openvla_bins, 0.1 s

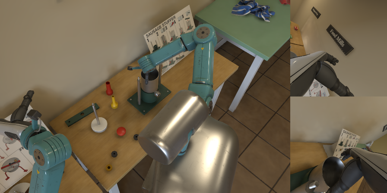R 25 -127 1376, 3 56 83, 24 -81 54, 96, tips 15 -19 120, 22 119 116, 4 112 122. L -374 12 696, -28 -72 63, 95 -32 5, 96, tips 15 12 123, 21 -106 124, 4 -106 125. Base. Camera 2048, 0 -57 -82

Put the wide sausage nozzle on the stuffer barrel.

128 121 118 128 128 128 255 128 128 128 129 127 129 128 128 128 128 128 128 128 128 128 255 128 128 128 128 128 128 128 128 128 128 128 128
